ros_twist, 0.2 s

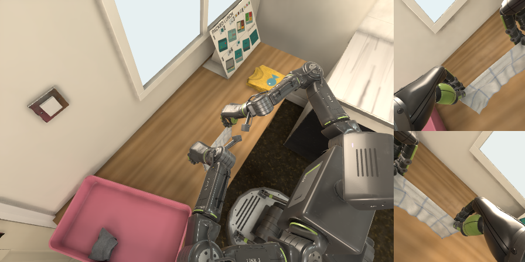R 470 -94 153, 0 0 -100, 99 14 0, 0, tips 16 41 125, 21 52 126, 7 49 126, -13 47 122, -28 49 109. L 469 103 153, 0 -1 -100, -99 14 0, 0, tips 16 -41 125, 22 -52 126, 5 -48 126, -12 -47 122, -28 -49 110. Base. Camera 275 387 980, 30 -39 -87, -80 -60 -1

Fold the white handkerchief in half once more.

right_twist: {linear: {x: -0.063, y: -0.002, z: -0.004}, angular: {x: 0.00, y: 0.00, z: 0.00}}
right_gripper: {position: 0.000}
right_thumb: {thumb_x: 0.000, thumb_y: 0.000, thumb_z: 0.000}
right_index: {index_x: 0.000, index_y: 0.000, index_z: 0.000}
right_middle: {middle_x: 0.000, middle_y: 0.000, middle_z: 0.000}
right_ring: {ring_x: 0.000, ring_y: 0.000, ring_z: 0.000}
right_little: {little_x: 0.000, little_y: 0.000, little_z: 0.000}
left_twist: {linear: {x: -0.062, y: 0.000, z: -0.007}, angular: {x: 0.00, y: 0.00, z: 0.00}}
left_gripper: {position: 0.000}
left_thumb: {thumb_x: 0.000, thumb_y: 0.000, thumb_z: 0.000}
left_index: {index_x: 0.000, index_y: 0.000, index_z: 0.000}
left_middle: {middle_x: 0.000, middle_y: 0.000, middle_z: 0.000}
left_ring: {ring_x: 0.000, ring_y: 0.000, ring_z: 0.000}
left_little: {little_x: 0.000, little_y: 0.000, little_z: 0.000}
cmd_vel: {linear: {x: 0.000, y: 0.000}, angular: {z: 0.00}}
